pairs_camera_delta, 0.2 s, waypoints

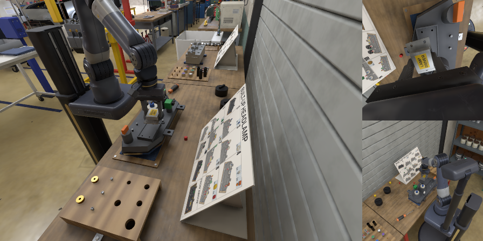R -110 -30 671, 4 77 63, -99 -5 13, 47. Base. Camera 1417, -3 -78 -63

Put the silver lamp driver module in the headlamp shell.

position x=-21 y=+20 z=+4 rotation rx=+0.0 ry=+4.4 rz=+4.1 grip=-10 | base forward=+0 left=+0 turn_left=+0.0
